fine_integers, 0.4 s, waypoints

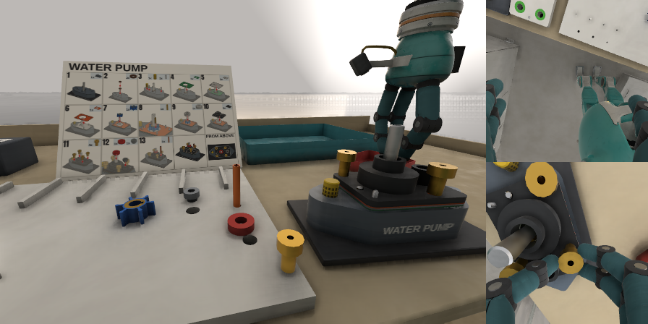R 343 -395 112, -1 -1 -100, 79 -62 -1, 18, tips 0 -17 145, 12 19 146, -12 19 146. L 344 275 398, 0 0 -100, 0 -100 0, 126, tips 0 75 145, 12 -74 147, -12 -74 147. Base. Head -29 18. Camera 190 -45 188, 83 -45 -31, -48 -88 0
34254,-39512,11191,-28240,-13760,211,1843,0,-1656,14473,1151,1910,14641,-1152,1882,14600,34382,27535,39760,31409,31,-8,12610,0,7513,14545,1151,-7406,14654,-1151,-7406,14654,0,0,0,-4989,3192

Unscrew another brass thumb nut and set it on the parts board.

34159,-39558,11511,-21930,-22390,217,213,0,-208,13854,1151,532,14227,-1151,596,14188,34372,27541,39771,31409,31,-4,12610,0,7513,14545,1152,-7406,14654,-1152,-7406,14654,11,-1,1,-4960,3173
